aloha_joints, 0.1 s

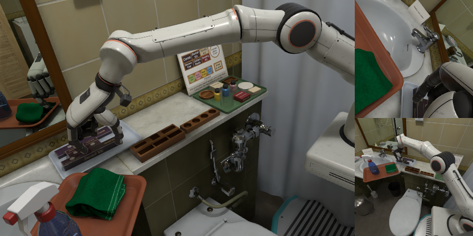R joints -49 49 47 -20 57 -24, 607 623 96, 12 -13 -98, 55 83 -5, 53, tips 22 15 177, 22 115 178, 9 62 105, -14 57 94, -30 55 85. Torso joints 390. Base. Camera -34 878 577, 63 -55 -55, -71 -69 -12
[-0.858, 0.847, 0.820, -0.353, 1.001, -0.417, 0.39, 0.022, 0.015, 0.177, 0.022, 0.115, 0.178, 0.009, 0.062, 0.105, -0.014, 0.057, 0.094, -0.030, 0.055, 0.085, 0.390, 0.000, 0.000, 0.000]

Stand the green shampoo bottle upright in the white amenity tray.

[-0.809, 0.822, 0.868, -0.262, 0.961, -0.641, 0.29, 0.022, 0.024, 0.177, 0.022, 0.104, 0.178, 0.009, 0.061, 0.105, -0.014, 0.057, 0.094, -0.030, 0.055, 0.085, 0.390, 0.000, 0.000, 0.000]
